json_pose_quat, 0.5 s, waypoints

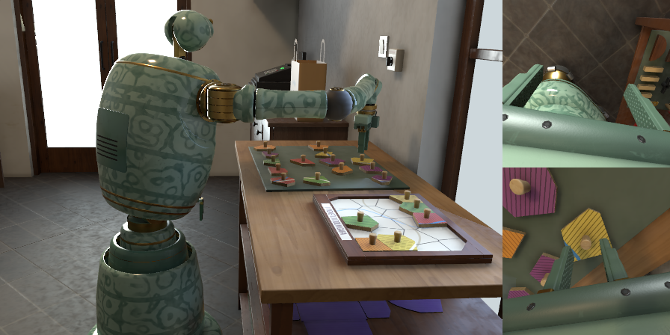R 628 -388 863, 0 0 -100, 95 30 0, 36. L 348 255 491, -1 0 -100, 65 -76 0, 110. Base. Camera -758 -1239 1243, 68 68 -28, 71 -70 2
{"right": {"position": [0.628, -0.388, 0.863], "rotation": [0.000, -0.590, -0.808, 0.000], "gripper": 0.036}, "left": {"position": [0.348, 0.255, 0.491], "rotation": [0.000, 0.939, 0.344, -0.004], "gripper": 0.110}, "base": [0.000, 0.000, 0.000]}

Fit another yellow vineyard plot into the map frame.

{"right": {"position": [0.628, -0.389, 0.839], "rotation": [-0.001, -0.590, -0.807, 0.000]}}
